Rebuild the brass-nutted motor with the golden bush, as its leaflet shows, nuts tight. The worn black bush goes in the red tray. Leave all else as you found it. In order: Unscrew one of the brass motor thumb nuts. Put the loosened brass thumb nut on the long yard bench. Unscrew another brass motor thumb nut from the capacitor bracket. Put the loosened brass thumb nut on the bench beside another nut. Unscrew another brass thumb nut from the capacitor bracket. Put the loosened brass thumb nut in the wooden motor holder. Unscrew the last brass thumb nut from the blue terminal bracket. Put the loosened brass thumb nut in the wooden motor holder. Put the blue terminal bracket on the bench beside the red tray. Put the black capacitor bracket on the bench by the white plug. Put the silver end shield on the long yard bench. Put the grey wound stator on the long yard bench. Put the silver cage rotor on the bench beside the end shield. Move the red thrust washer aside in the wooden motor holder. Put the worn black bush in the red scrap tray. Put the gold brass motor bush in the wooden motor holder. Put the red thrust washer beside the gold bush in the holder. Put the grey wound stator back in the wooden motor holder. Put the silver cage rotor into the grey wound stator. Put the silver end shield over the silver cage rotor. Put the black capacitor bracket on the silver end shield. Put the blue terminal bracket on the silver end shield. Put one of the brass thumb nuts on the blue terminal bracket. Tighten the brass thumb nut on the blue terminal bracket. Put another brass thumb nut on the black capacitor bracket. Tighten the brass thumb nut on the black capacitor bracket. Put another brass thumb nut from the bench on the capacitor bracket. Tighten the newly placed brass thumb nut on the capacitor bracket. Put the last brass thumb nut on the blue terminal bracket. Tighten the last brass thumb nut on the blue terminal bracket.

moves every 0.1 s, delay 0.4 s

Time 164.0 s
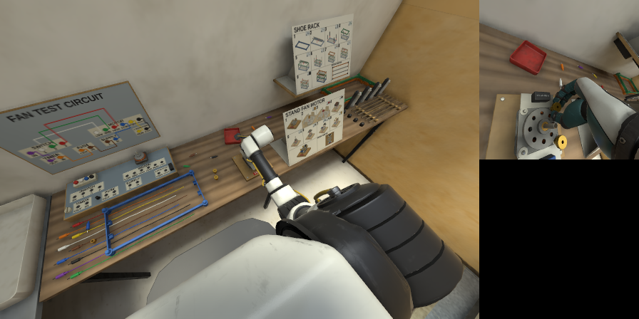C555 R522669384500600500495500600014t516533624i524562625m506561625r491540563l479539557e550632285 E471555

Rt500504499l500500498
R499500499500501500500t500502500i500499500m500499500r500501500l501500500
R499500499500502500500t500500501i499500500m501500500r501500501l500500501
R499500499500515500500t500498500i499503500m500502500
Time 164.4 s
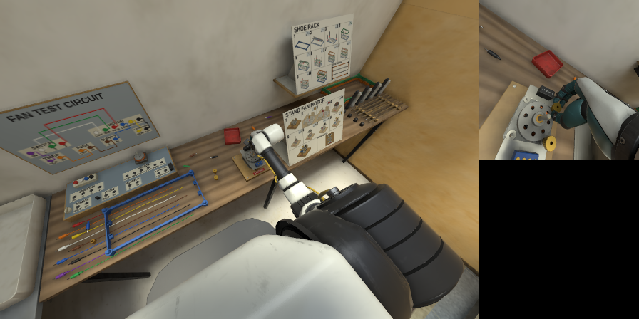C555 R522669384500600500466499594014t515532624i524562625m506561625r490540560l479540554e558630286 E471555

R499501499500535500500t500496500i500504500m500504500r500500501
R498501500500551499500i500503500
R498501500500559499500r500500501l501500501
R498500500500563499500r500500502l500500502
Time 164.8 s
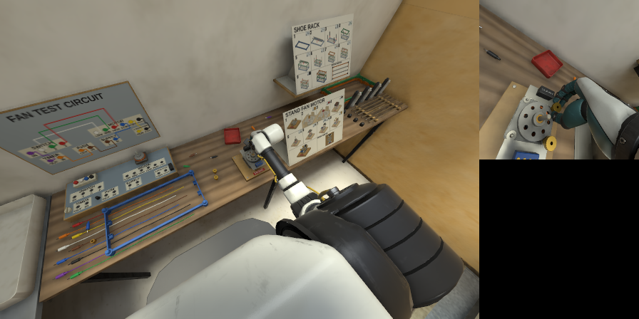C555 R522669384500600500467499595016t515532624i524563626m506562625r490541559l479540554e557630286 E471555

R499500500500565499500
R499500500500566498500r500500502l500500502
R499500500500565498500r500500502
R499499500500556498500l500500502
